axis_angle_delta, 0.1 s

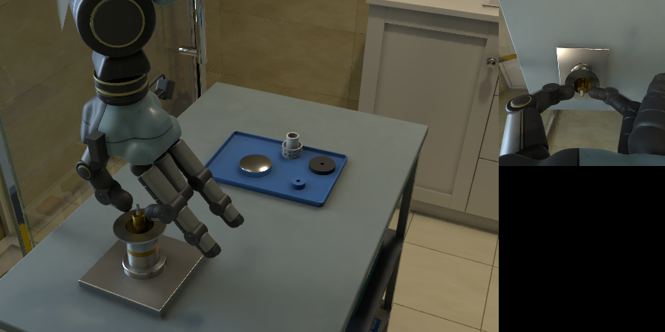R 751 265 955, 1 -2 -100, -99 -10 -1, 22, tips 0 -24 157, 30 123 158, 0 21 160, -30 123 158. Camera 289 726 1462, 44 -70 -57, -85 -53 0

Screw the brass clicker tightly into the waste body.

position: 0.0 0.0 0.0; rotation: 0.02 0.03 1.00 18.5; thumb: 0.0 0.0 0.0; index: 0.0 0.3 -0.3; middle: 0.0 0.0 0.0; ring: 0.0 0.3 -0.3
